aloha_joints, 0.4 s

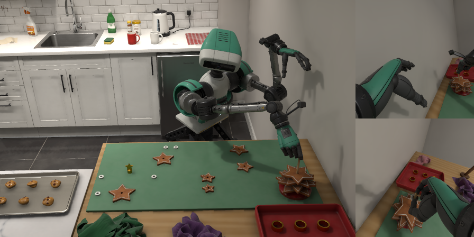R joints 122 31 -93 45 74 -69 70, 779 -303 185, 31 29 -91, 70 -72 0, 7, tips 18 32 106, 18 63 107, 6 44 68, -10 42 60, -22 41 54. L joints 95 -9 -16 101 10 -108 37, 546 4 391, 51 -38 -77, -85 -6 -53, 96, tips 15 12 123, 21 -106 124, 4 -106 125, -12 -107 122, -28 -104 102. Torso joints 167. Base. Camera 1372 -1542 1093, -63 60 -49, 70 71 -3
[1.651, -0.150, -0.279, 1.771, 0.171, -1.885, 0.653, 1.00, 0.015, 0.012, 0.123, 0.021, -0.106, 0.124, 0.004, -0.106, 0.125, -0.012, -0.107, 0.122, -0.028, -0.104, 0.102, 2.128, 0.543, -1.622, 0.793, 1.292, -1.196, 1.226, 0.07, 0.018, 0.032, 0.106, 0.018, 0.063, 0.107, 0.006, 0.044, 0.068, -0.010, 0.042, 0.060, -0.022, 0.041, 0.054, 0.167, 0.000, 0.000, 0.000]

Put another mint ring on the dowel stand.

[1.648, -0.149, -0.279, 1.773, 0.170, -1.884, 0.653, 1.00, 0.015, 0.012, 0.123, 0.021, -0.106, 0.124, 0.004, -0.106, 0.125, -0.013, -0.107, 0.122, -0.028, -0.104, 0.102, 2.037, 0.632, -1.653, 0.954, 1.237, -1.108, 1.338, 0.04, 0.018, 0.033, 0.105, 0.018, 0.060, 0.106, 0.006, 0.044, 0.068, -0.010, 0.042, 0.059, -0.021, 0.041, 0.053, 0.167, 0.000, 0.000, 0.000]
